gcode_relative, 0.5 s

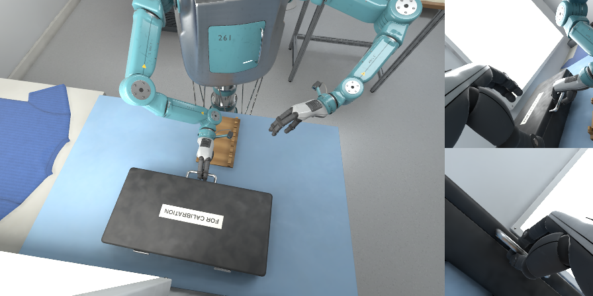R 515 -193 918, 70 -27 -67, 62 -24 75, 0, tips 16 50 121, 22 55 125, 5 49 122. L 467 71 1078, 16 -57 -81, -21 78 -59, 70, tips 15 -5 124, 21 -89 125, 4 -89 126. Base. Camera 802 -209 1683, -45 12 -89, 20 98 3

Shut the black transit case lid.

T1 G91 G1 X0.1 Y0.0 Z3.9
T2 G91 G1 X0.0 Y0.0 Z0.0 A0.0 B0.0 C0.0 S69.5
